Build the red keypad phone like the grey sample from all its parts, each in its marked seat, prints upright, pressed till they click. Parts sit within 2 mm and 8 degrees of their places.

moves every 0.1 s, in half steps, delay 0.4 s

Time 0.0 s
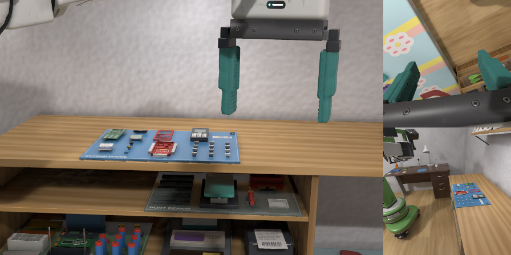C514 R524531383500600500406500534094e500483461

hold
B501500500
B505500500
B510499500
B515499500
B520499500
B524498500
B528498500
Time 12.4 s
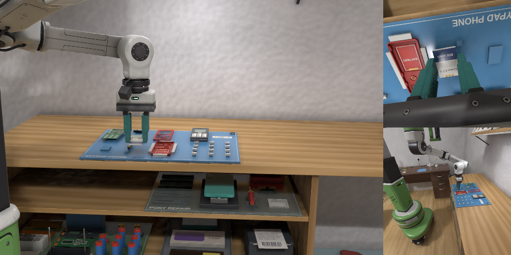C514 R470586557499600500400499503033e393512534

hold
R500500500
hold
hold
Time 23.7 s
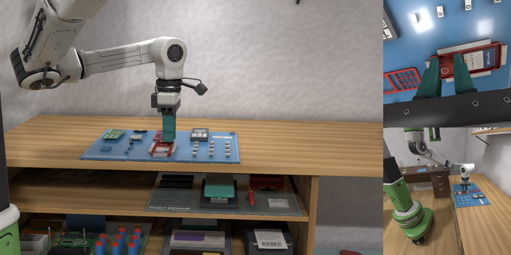C514 R489587570500600499485499401023e414533540

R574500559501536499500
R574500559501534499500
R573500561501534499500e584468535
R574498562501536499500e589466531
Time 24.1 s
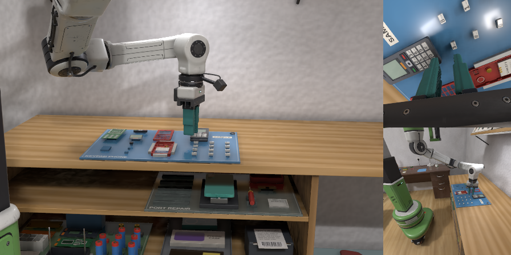C514 R504586582499600499461499408023e431527552

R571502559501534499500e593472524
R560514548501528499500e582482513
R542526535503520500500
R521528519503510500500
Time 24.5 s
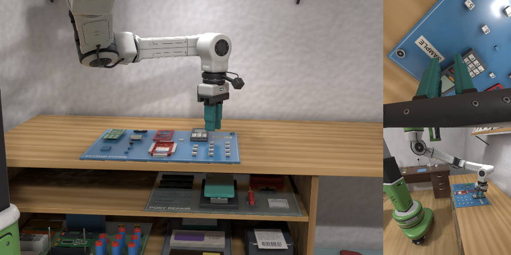C514 R520586595500600499439499421023e449521559

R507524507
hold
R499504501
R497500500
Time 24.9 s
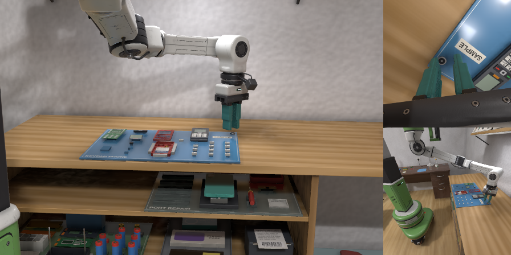C514 R531590604499600499426499433023e463519560

hold
hold
R500500500500500500497
R500500500500500500496
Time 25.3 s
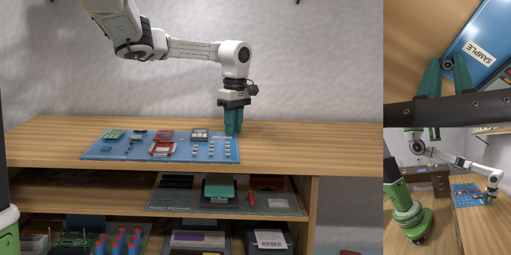C514 R532592605500600500425500433023e463519560

hold
hold
R500498500500500500497
hold
R500500500500500500497
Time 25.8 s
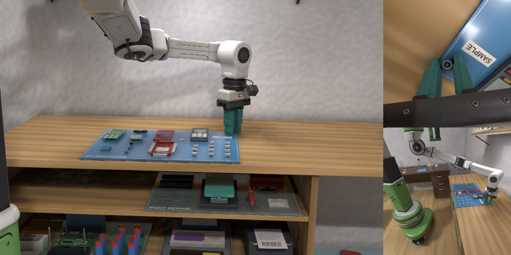C514 R532592605500600500426500433019e463520560

R500500500
hold
hold
R489480491
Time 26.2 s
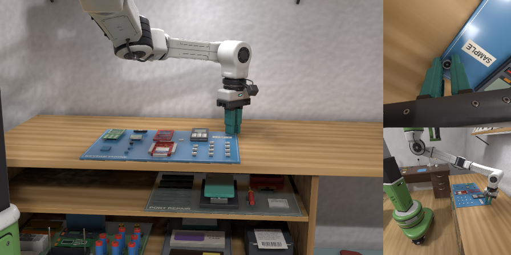C514 R532592605500600500426500433015e463519560

R473462481
R448466467
R429484452e407510490
R417494446
R416498445
